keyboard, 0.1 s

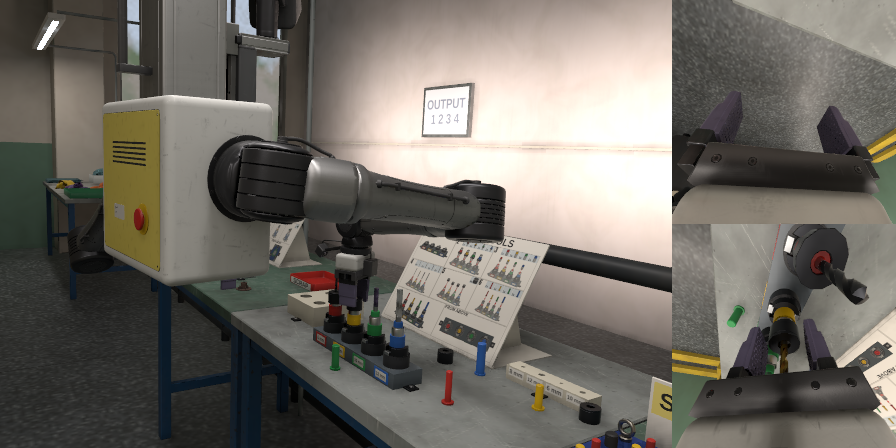R 53 328 1242, 0 100 0, 49 0 87, 46. L -285 340 1414, 0 100 0, 62 0 -79, 94. Base. Camera 458, 0 13 99, 100 -4 0

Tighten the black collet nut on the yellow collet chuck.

R> q13
